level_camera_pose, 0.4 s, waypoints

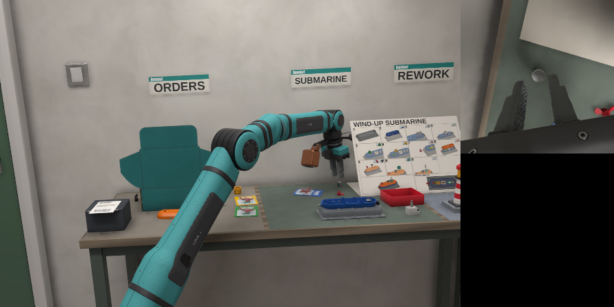R 411 457 1684, 15 99 9, 50 0 -87, 27. Base. Camera 1310, -1 20 98, 100 5 0
R603614671515599509550500413027 B500500500

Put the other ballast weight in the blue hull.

R604621671
